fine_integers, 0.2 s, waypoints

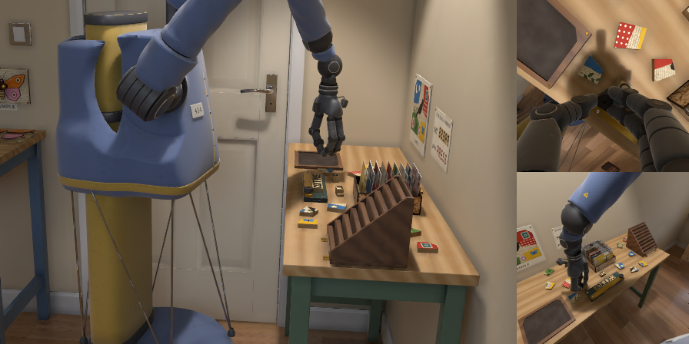R 527 108 916, 0 0 -100, 76 -65 0, 14, tips 0 -19 176, 15 17 178, -15 17 177. Base. Camera 824 -1874 1414, -24 93 -28, 97 26 3
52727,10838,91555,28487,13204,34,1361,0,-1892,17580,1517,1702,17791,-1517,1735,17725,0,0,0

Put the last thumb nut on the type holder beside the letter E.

50995,9471,91472,25893,17709,-83,0,0,-856,17206,1517,839,17443,-1517,1005,17419,1,-9,-5
